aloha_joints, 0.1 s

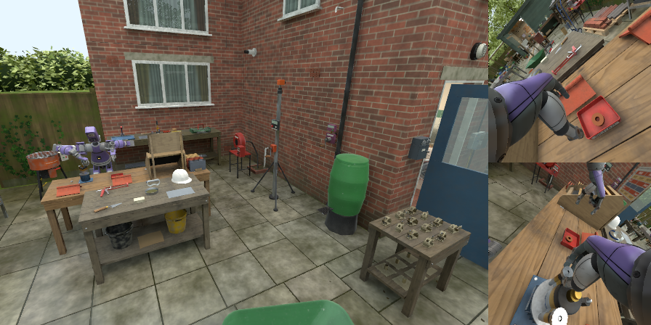R joints 150 49 -113 103 130 -54 -42, 491 -104 974, 0 -1 -100, 12 99 -1, 18, tips 14 30 124, 24 64 126, 6 62 125, -10 41 58. L joints 139 66 -88 127 69 -85 60, 495 231 1003, 3 9 -100, -100 -1 -3, 49, tips 15 -3 124, 15 -90 125, 6 -44 74, -10 -40 66. Torso joints 336. Base. Camera 4045 544 2097, -85 40 -34, 42 91 1
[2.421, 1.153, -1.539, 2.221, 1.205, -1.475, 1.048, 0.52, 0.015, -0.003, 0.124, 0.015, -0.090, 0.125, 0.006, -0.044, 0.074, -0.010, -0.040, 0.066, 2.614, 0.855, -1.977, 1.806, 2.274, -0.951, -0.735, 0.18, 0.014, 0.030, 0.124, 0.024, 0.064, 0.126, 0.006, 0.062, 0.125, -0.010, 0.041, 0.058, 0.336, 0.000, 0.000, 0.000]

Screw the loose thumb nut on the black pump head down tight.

[2.422, 1.153, -1.539, 2.222, 1.204, -1.476, 1.049, 0.51, 0.015, -0.003, 0.124, 0.015, -0.091, 0.125, 0.006, -0.044, 0.074, -0.010, -0.040, 0.066, 2.762, 0.890, -2.119, 1.980, 2.020, -0.749, -0.193, 0.03, 0.018, 0.046, 0.119, 0.022, 0.053, 0.122, 0.006, 0.056, 0.122, -0.010, 0.042, 0.057, 0.336, 0.000, 0.000, 0.000]
